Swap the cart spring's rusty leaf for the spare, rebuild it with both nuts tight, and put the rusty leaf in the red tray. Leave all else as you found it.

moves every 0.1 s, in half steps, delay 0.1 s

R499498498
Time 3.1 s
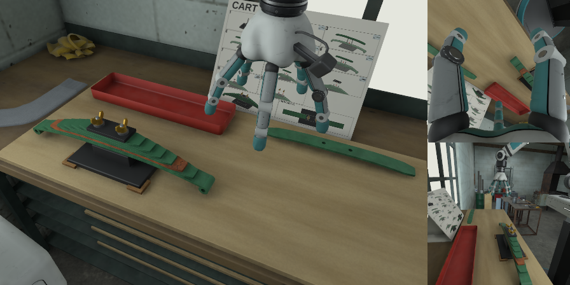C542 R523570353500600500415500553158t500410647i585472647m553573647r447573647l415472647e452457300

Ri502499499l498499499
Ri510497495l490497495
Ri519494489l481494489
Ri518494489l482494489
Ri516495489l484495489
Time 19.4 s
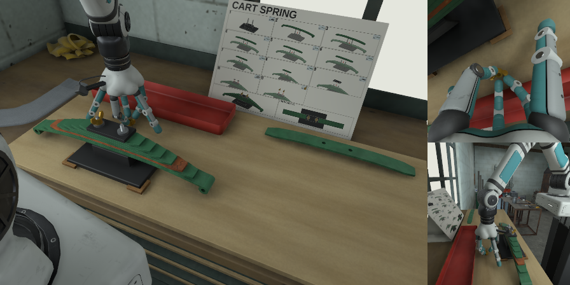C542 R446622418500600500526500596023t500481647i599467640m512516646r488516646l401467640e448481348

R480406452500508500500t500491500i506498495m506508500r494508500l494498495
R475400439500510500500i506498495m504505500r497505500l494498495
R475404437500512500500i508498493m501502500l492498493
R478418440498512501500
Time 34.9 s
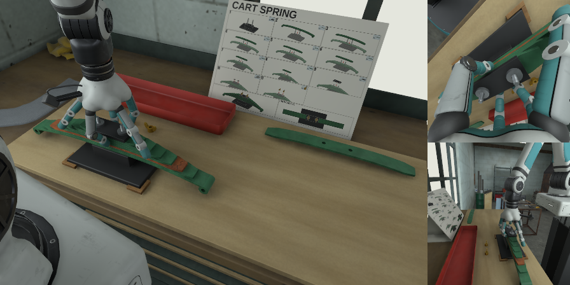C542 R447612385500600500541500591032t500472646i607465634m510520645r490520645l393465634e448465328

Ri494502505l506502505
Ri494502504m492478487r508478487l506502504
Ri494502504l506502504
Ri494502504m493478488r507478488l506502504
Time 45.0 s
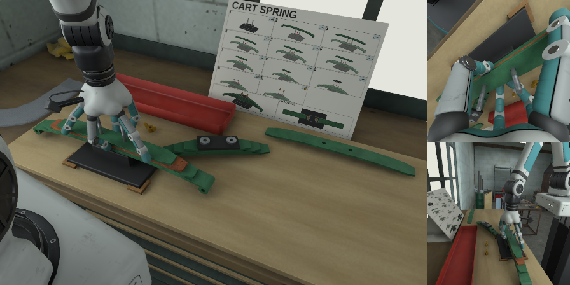C542 R447615385500600500541500591032t500472645i605466635m511520645r489520645l394466635e448466331

Ri494502504m492480489r508480489l506502504
Ri494502504l506502504
R501492497i493502504l506502504
R501476497t500524487i493502504m493480489r507480489l507502504
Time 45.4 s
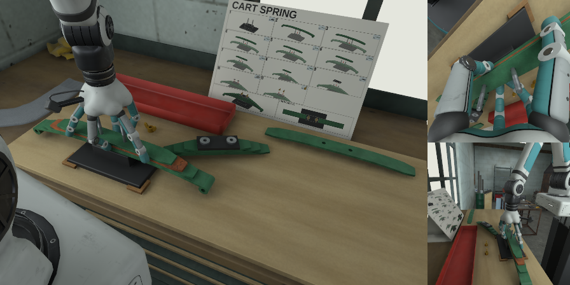C542 R447615385500600500541500591032t500472645i598468641m511519645r489519645l401468640e448466330

R501458497
R499440498i494502503
R499426498m494480489l504502502
R501424497
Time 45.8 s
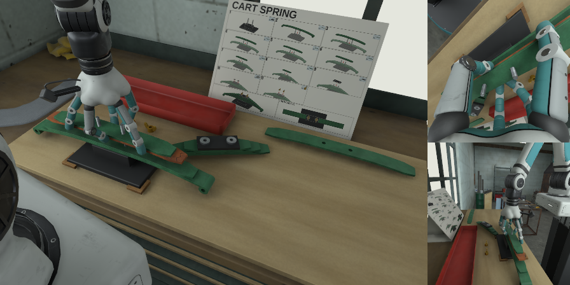C542 R447605385500600500541500591032t500471646i592469643m511519645r489519645l406469643e448461323

R503428501t500525486i497502502r506479489l504502502
R507438514
R512446534
R523468562m495479489r505479489l503502502
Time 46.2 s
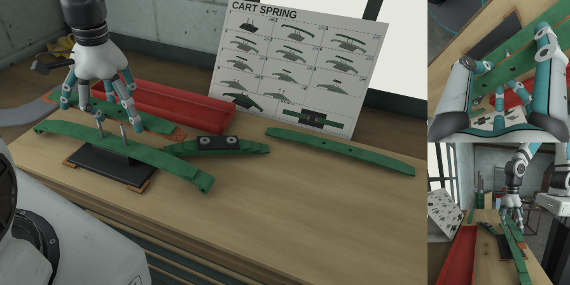C542 R448593388500600500541500591032t500471646i591469644m511519645r489519646l408469644e449458316

R532494586
R538516603
R540530609
R540540609
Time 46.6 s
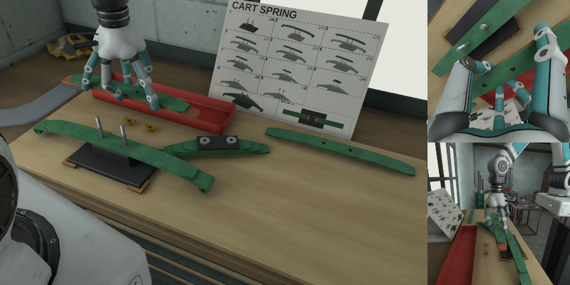C542 R455597410500600499541501591032t500471646i591469644m511519645r489519646l409469644e452467332

R540546607
R539548605
R539546601t500526485m496479489r504479489
R532536582
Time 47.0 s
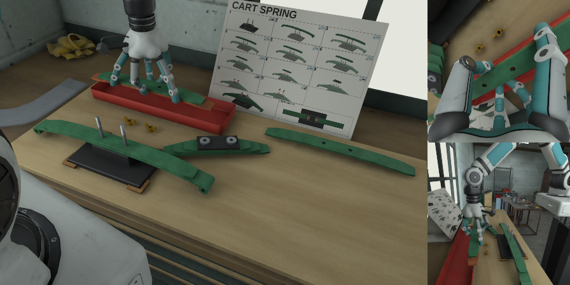C542 R464609433500600499541501591032t500471646i591469644m511519646r489519646l409469644e456486351

R521522558
R510506528
hold
R501488497503502501500m497479489r503479489
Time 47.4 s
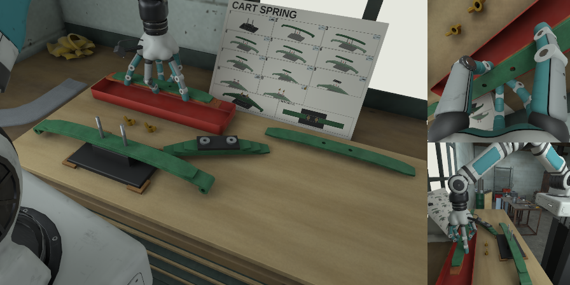C542 R467614441500600500541500591032t500471646i591469644m511519646r489519646l409469644e457494356

hold
hold
R499490498
R499498498
R497516499499498498500m498479490r502479490
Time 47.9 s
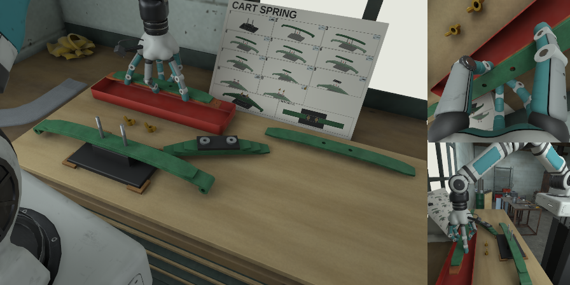C542 R467613441500600500542500591032t500471646i591469644m512519646r489519646l409469644e457494356

R497532497
R499542496
R501538497
R501526497
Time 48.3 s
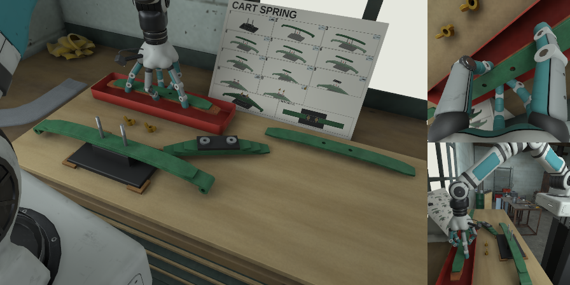C542 R466622441501600500541500591033t500471646i591469644m512519646r488519646l409469644e457499359

R501510497
hold
Rm499479490r501478490
hold
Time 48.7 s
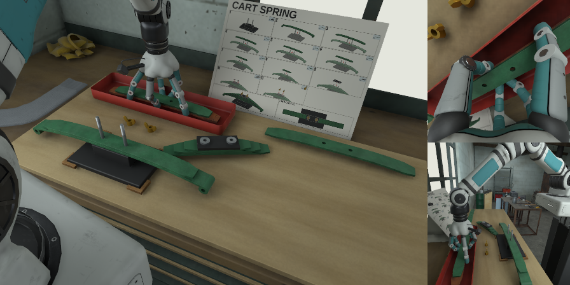C542 R466626441501600500541500591033t500471646i591469644m512519646r488519646l410469644e457501360

hold
R500498496t500517492i499501500m496489495r504489495l501501500
R501496497t500503499i500501500m500498499r500498499l500501500
Rt500499500i501500500m501500500r499500500l500500501
Ri501500500m501500500r499500500l499500500
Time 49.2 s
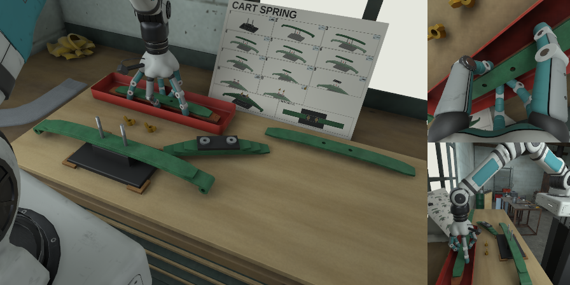C542 R466626441501600500541500591036t500470646i591468644m512520646r488520646l409468644e457501360

Rt500500499m501500500r499500500l500501500
Rt500500499i499501500l499500499
R499498496t500497499m503503499r497503499l500501500
R499494496t500491500i506500497m509509499r491509499l491499495
R500476496t500487501i513498493m512513500r487513500l484497490
R503456497t500488501i517496489m514516500r487514500l486497491
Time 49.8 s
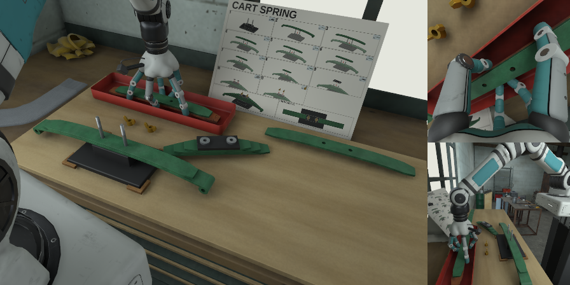C542 R466625441501600500541500591048t500463646i594468643m517524645r483524645l405468642e457500359

R519448493t500493501i513496491m511515501r490513501l487497491
R537454480t500498500i510497492m503505500r497505500l492498493
R567470469t500501500i506498495m499499500r501500500l494498495
R592486460t500503500m497497500r502498500
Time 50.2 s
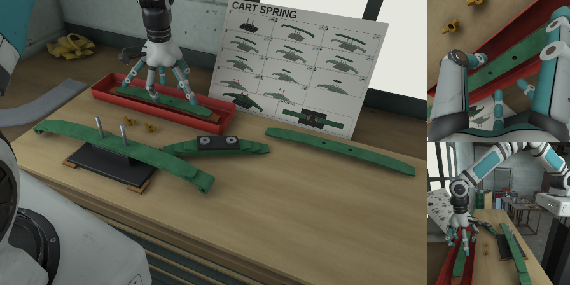C542 R472616439501600500541500591077t500454646i610464632m528538646r473537646l390464632e461493355

R610498451t500502500i502500498l498499498
R618498446i501500499
R622498444i501500499
R623496446i502499498l497499497
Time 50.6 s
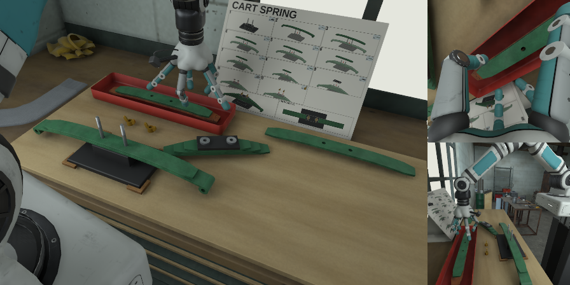C542 R495615429500600500541500591071t500457646i611464631m525536646r474535646l389464631e473490350

R623496446
R623498446
R621498447l498499498
R621498447
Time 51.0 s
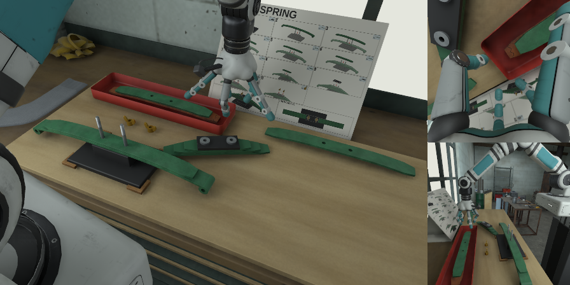C542 R522615418500600500541500591071t500457646i612463630m525536646r474535646l388463630e485491345

R623500446l499500499
R622504444
R621508447
R621510447
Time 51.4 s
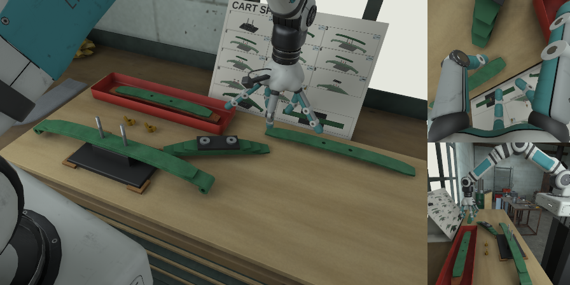C542 R548616407500600500541500591071t500457646i613463629m525536646r474535646l388464630e498496340

R621516447
R615518449
R595516456
R567510469
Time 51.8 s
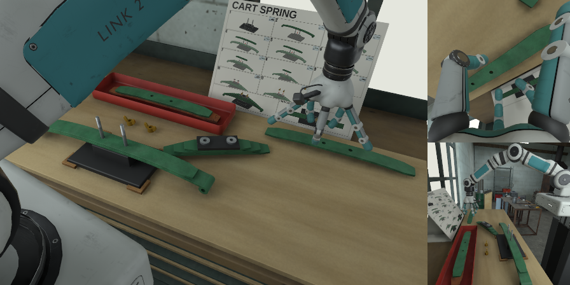C542 R573620397500600500541500591071t500457646i613463629m525536646r474535646l389464631e510506336

R534502483
R511498494
hold
hold
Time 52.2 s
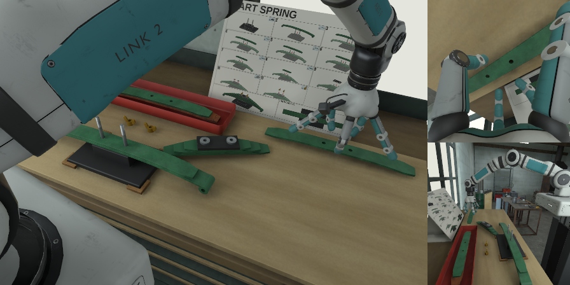C542 R580621394500600500541500591071t500457646i613463629m525536646r474535646l389464631e512509335

hold
hold
R497498499
R496498500
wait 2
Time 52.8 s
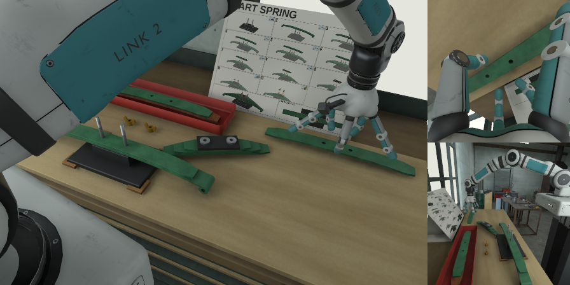C542 R579621394501600500541500591071t500457646i613463629m525536646r474535646l389464631e512509335

hold
R500512500t500503500m499498500r501498500
R500526500501500502500t500505500m498497500r502497500
R500532500
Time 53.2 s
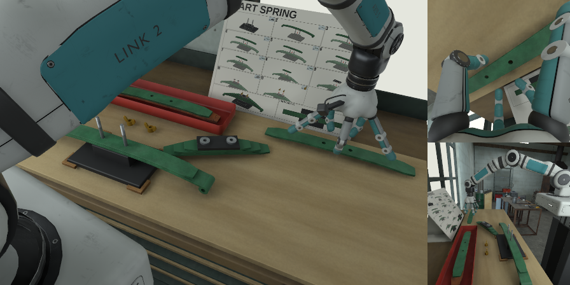C542 R580623394500600500541500591067t500459646i613463629m525534646r475534646l389464631e512511336

R499524498t500504500m498497500r502497500
R499512498t500504500m498497500r502497500
Rt500504500r502497500
Rt500504501m498497501r502497501
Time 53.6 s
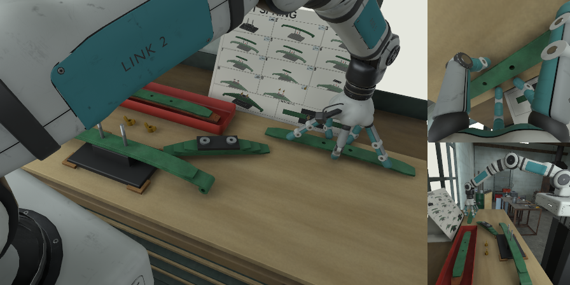C542 R580627394500600500541500591058t500464646i613463629m522531646r478531646l389464631e513513336

Rt500504501m498497501r502497501
R497498499t500505500m498497500r503497500
Rt500506500m497496500r503496500
Rt500506500m497496500r503495500
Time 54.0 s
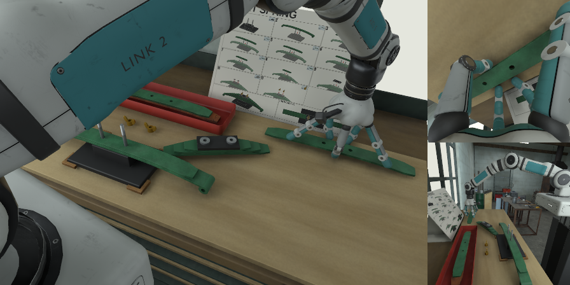C542 R579627394500600500541500591049t500469647i613463629m520528646r480527647l389464631e513513336

Rt500501499m497496500r503496500
Rt500500499m497496500r503495500
Rm497496500r503496500
Rm497496500r503496500
